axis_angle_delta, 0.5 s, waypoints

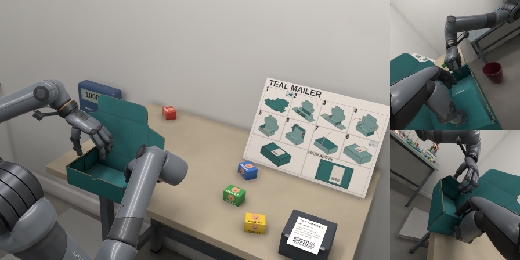R 552 -130 42, 17 30 -94, 32 89 34, 0, tips 14 40 121, 25 59 123, 6 45 63, -14 43 56. L 549 31 105, 1 -15 -99, -20 97 -15, 69, tips 17 -4 123, 27 -90 125, 6 -90 124, -16 -90 121. Base. Camera -275 -765 801, 78 41 -48, 49 -87 5

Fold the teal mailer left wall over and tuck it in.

right position: 0.0 0.0 -0.2; rotation: 0.39 0.90 -0.18 0.3; thumb: 0.5 1.5 -0.5; index: -0.1 -1.2 -0.5; middle: 0.0 0.1 0.0; ring: 0.0 0.0 0.0
left position: 0.3 -2.5 -3.6; rotation: 0.99 0.17 -0.01 8.6; gripper: 8.8; thumb: 0.1 1.1 0.0; index: 0.1 -0.7 0.0; middle: 0.0 -0.7 0.0; ring: -0.1 -0.8 0.0
